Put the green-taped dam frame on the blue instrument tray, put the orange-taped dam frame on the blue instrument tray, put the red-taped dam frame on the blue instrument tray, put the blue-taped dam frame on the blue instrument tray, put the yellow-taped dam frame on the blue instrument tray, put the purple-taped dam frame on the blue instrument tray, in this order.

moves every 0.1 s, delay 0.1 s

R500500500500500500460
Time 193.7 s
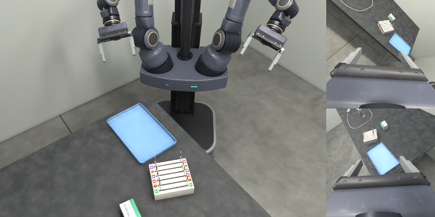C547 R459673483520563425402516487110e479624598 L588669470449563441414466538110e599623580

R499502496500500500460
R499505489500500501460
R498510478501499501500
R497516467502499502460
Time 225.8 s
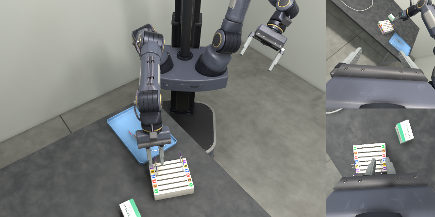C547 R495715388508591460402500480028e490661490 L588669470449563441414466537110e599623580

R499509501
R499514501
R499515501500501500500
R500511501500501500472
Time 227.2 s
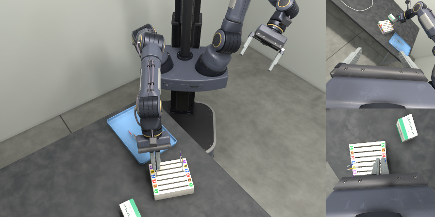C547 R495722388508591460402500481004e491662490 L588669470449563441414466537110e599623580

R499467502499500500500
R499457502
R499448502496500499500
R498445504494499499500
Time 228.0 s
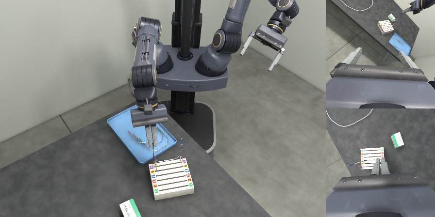C547 R493691392511586451402500478003e487647500 L588669469449563441414466538110e599623580

R477509539494491497500
R475516543493491497500
R475521545493490496500
R476525544493489496500
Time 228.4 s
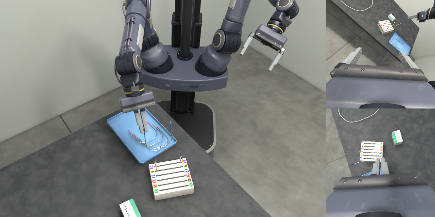C547 R484693408521580443406501466003e476631518 L588669470449563441414466538110e599623580

R478527542493489496500
R479530540493489497500
R479534539492489497500
R481535534493490496500
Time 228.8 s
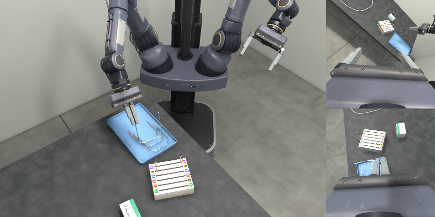C547 R475704425534572439412502452003e458626530 L588669470449563441414466538110e599623580

R485532529494491497500
R490523521495493498500
R494515513497495499500
R497508506
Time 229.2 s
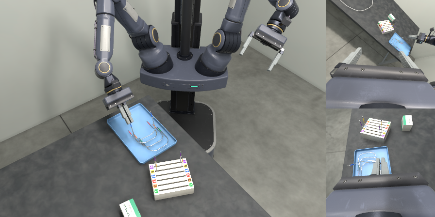C547 R469717437544564438418500442003e445630534 L588669470449563441414466538110e599623580

R499504503499499500500
R500500502
hold
hold
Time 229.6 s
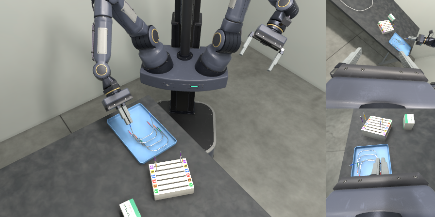C547 R468719438546563438420500441003e443631534 L588669469449563441414466538110e599623580

hold
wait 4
R499507503500500500509
R497514507
R492519513502500501500
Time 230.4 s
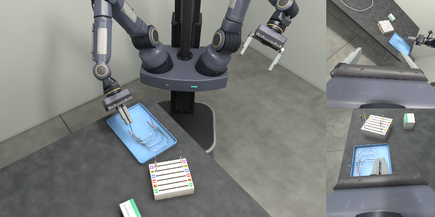C547 R468721439546564438420500441003e443631534 L588669470449563441414466537110e599623580

R488521518504499502500
R485524520506500504509
R486527519508500506509
R488529517509500507509
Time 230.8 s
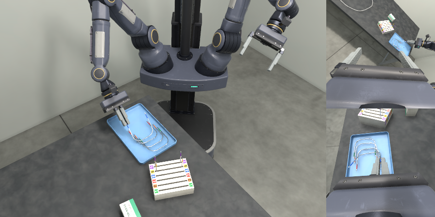C547 R463730446543569442420500440005e441632533 L588669470449563441414466537110e599623580

R491529514510500508509
R493524509509500507500
R496516505506500505511
R498509503503500503500
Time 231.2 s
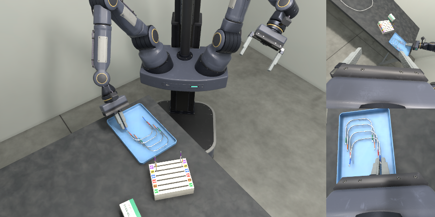C547 R460741450537580452420500440012e443633528 L588669470449563441414466537110e599623580

hold
R500500502501500501500
hold
R500499500500500500500
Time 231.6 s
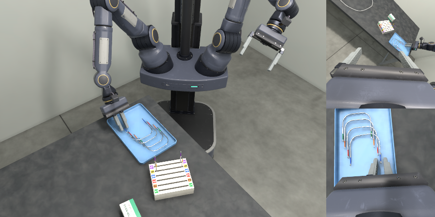C547 R459743451535581454420500440016e444634527 L588669470449563441414466537110e599623580

hold
hold
R500491501
R501481501500500500512
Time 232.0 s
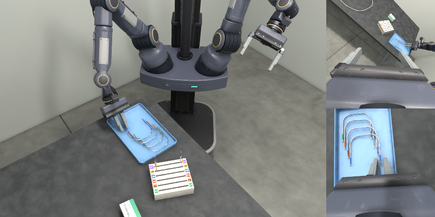C547 R459743451535581454420500440016e444634526 L588669470449563441414466537110e599623580

R504469496500501500500
R507461489502503501500
R514458478503506502500
R520461469504509502500
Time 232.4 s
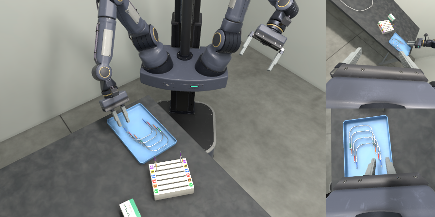C547 R461730447533582454418501443028e450629531 L588669470449563441414466537110e599623580

R524469464505510502500
R525472460505511502500
R526478459505511503500
R527483457505511503500
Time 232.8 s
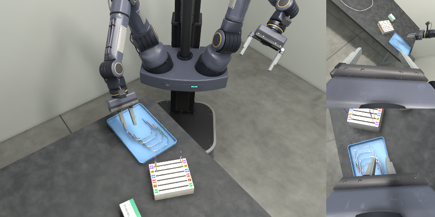C547 R470717432524586456411502455028e464627526 L588669469449563441414466537110e599623580

R529488455504510502500
R529492454504510502500
R528496454504510502500
R529498455504510502500
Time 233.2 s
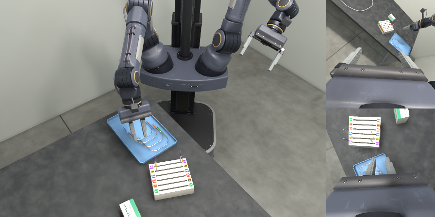C547 R482712412515590460405501469028e480634513 L588669470449563441414466537110e599623580

R527501457503509502500
R524503461503507502500
R518505471501504501500
R512505482500502500500
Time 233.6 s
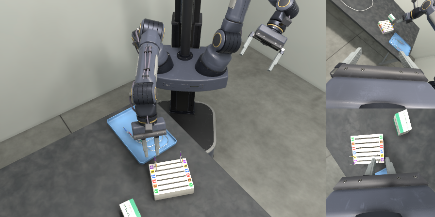C547 R493714395507593464402500480028e490652496 L588669470449563441414466537110e599623580

R505502492
R502500497
R500499499
hold
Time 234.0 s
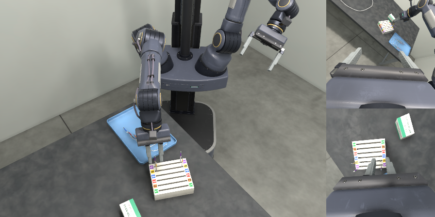C547 R495715391507593463402500481028e491660491 L588669470449563441414466537110e599623580

hold
hold
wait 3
R498499502
hold
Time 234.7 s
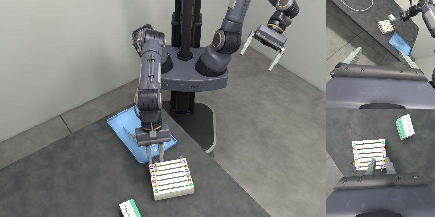C547 R495715391507593463402500481028e491660491 L588669470449563441414466537110e599623580

R499499501
hold
R500500501
R499506501
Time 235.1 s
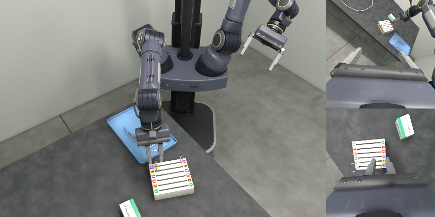C547 R495715391507593463402500481028e491660491 L588669470449563441414466537110e599623580

R499512501
R499516500500501500500
R500514500500501500472
R500509501
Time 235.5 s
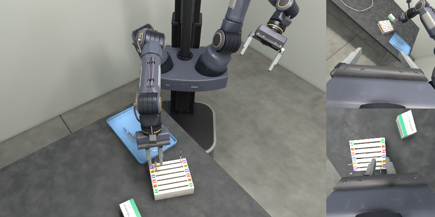C547 R495720391507593463402500481028e491660491 L588669470449563441414466537110e599623580

R499503501
R499500501
hold
hold
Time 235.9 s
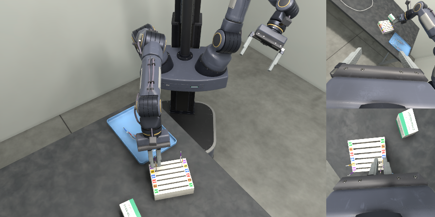C547 R495722391507593463402500481007e492661491 L588669470449563441414466537110e599623580

hold
hold
hold
R499492501
R499483501
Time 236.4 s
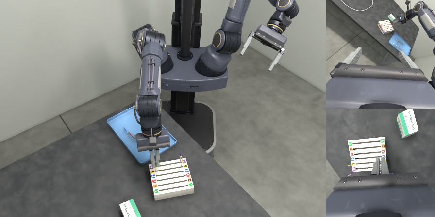C547 R495722391507593463402500481004e492661491 L588669470449563441414466537110e599623580

R500469500
R500460499499500500500
R500451499496500499500
R499449500493499498500
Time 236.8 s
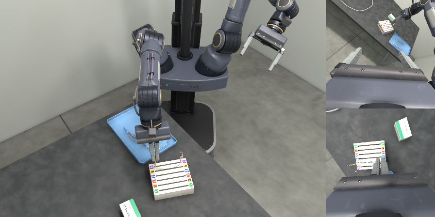C547 R495709390507592462402500482003e490660491 L588669470449563441414466537110e599623580

R495448506491498497500
R489458515490496497500
R483476525490494496500
R480497532491493496500
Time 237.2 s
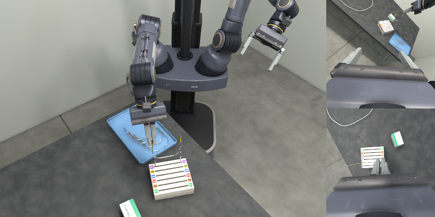C547 R492690394512586451403501477003e488648499 L588669470449563441414466538110e599623580

R477510536492493497500
R474514540492492497500
R474516543493491496500
R473517543493491496500
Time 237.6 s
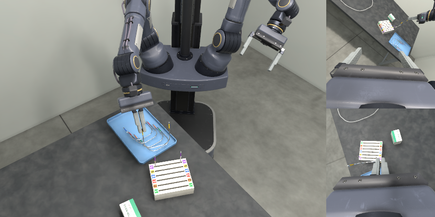C547 R483694409522579442406502467003e478631517 L588669470449563441414466538110e599623580

R474519542492491496500
R475521541491490496500
R476524539492490496500
R476528538492490496500
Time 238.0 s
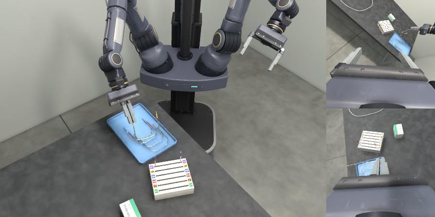C547 R473702426534570437411502454003e460626531 L588669470449563441414466538110e599623580

R480529534492490496500
R482530531492491496500
R486525524493493497500
R490518516495495498500
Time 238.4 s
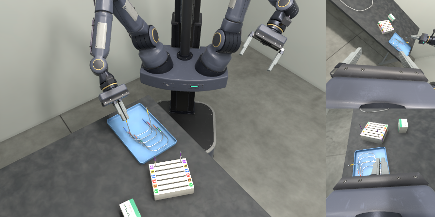C547 R464714439546560434417501444003e445628537 L588669470449563441414466538110e599623580

R495512510497497499500
R498506505499498500500
hold
hold
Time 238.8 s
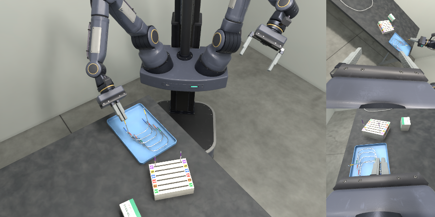C547 R463719442549557434420500440003e441631537 L588669470449563441414466538110e599623580

hold
R499499501
R499500501499500500509
R498507504
R497514507
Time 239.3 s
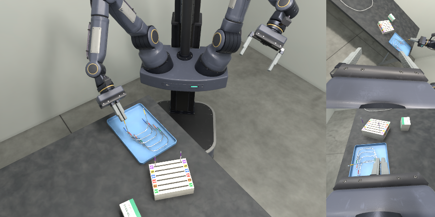C547 R462719442549557434420500440003e441631537 L588669470449563441414466537110e599623580

R493519512501500500500
R488521517503501502509
R486523520505501504509
R486526520507500506509
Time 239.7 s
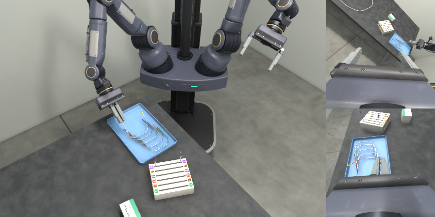C547 R459727448548560435419500441005e439632536 L588669470449563441414466537110e599623580

R488529516509500507509
R491530513511500508509
R494524509509500507500
R496516506506500505511
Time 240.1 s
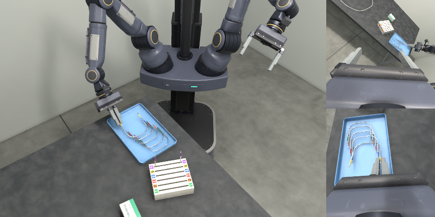C547 R454739454541572444420500441005e439634533 L588669470449563441414466537110e599623580

R498509504504500503500
R499504502
hold
hold
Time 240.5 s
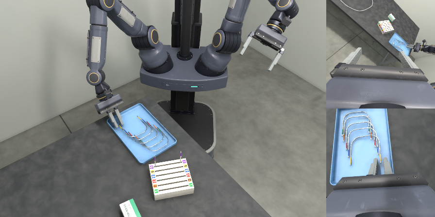C547 R453743455539576448420500441016e440634530 L588669470449563441414466537110e599623580

hold
hold
hold
R501499501
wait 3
R501491501
R501481500500500500512
R504468496501501501500
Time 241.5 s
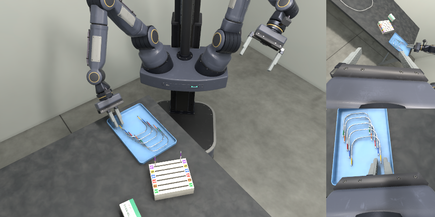C547 R454741455539576448420500441016e440634531 L588669469449563441414466537110e599623580

R508461490502503501500
R515458479504506502500
R521462472506509503500
R526467465507510503500
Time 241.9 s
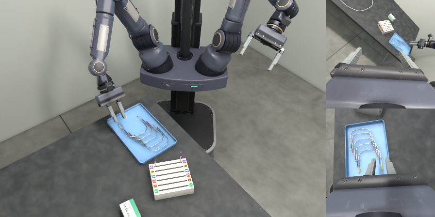C547 R458726449534579449416501445028e448628536 L588669470449563441414466537110e599623580

R528472462507511503500
R530478460507511503500
R532482458507511503500
R532489458507510503500
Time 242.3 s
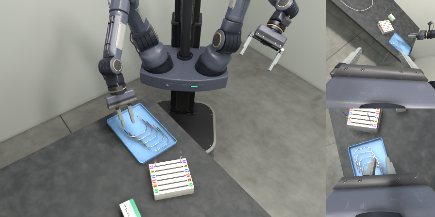C547 R469715432523585453409502458028e463626529 L588669470449563441414466537110e599623580

R532492457506510503500
R533496457506510503500
R531499458506510503500
R530502460505509503500
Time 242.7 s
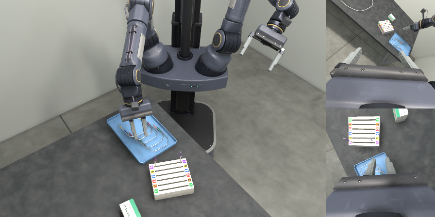C547 R482712414513590459404501472028e481633514 L588669470449563441414466537110e599623580

R528503463504507502500
R520505473502504501500
R513505483501502501500
R506503492500501500500
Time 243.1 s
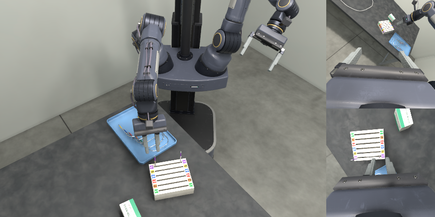C547 R492714400507593464402500480028e492648500 L588669469449563441414466537110e599623580

R502501497
hold
R500499500
hold
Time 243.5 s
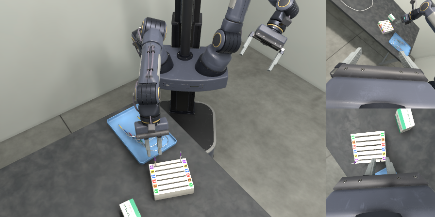C547 R494715399507593464402500481028e492651498 L588669470449563441414466537110e599623580

hold
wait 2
R499499502
R498499502
hold
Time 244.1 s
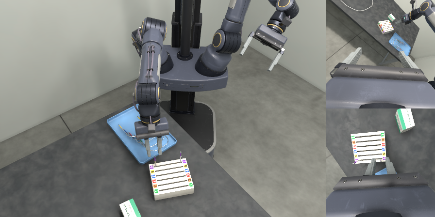C547 R494715399507593464402500481028e492651498 L588669470449563441414466537110e599623580

hold
hold
R499506500
R499513500
R499516500
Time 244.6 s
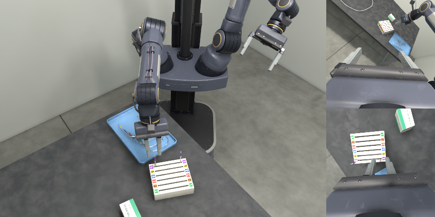C547 R493717398507593464402500481028e492651497 L588669470449563441414466537110e599623580

R500514501500500500472
R500509501
R500504501
hold
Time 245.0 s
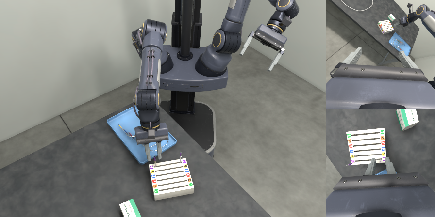C547 R493722398507593464402500481028e493652496 L588669470449563441414466537110e599623580

hold
hold
hold
hold
